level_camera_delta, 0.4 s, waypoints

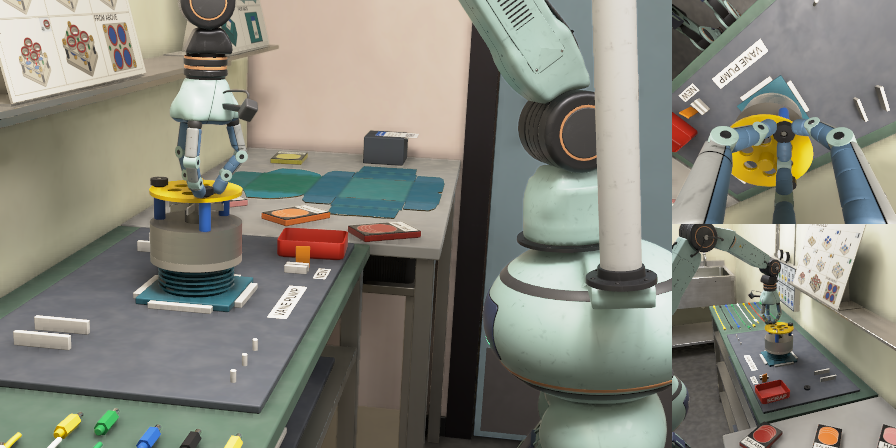R -175 275 1297, -1 100 -1, -96 -1 -29, 20, tips 0 -18 146, 16 10 147, -15 9 147. Base. Camera 465, 1 24 97, 100 -3 0

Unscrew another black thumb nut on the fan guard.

R500500501501389500485t500511495i485490491m514492493 B500500500
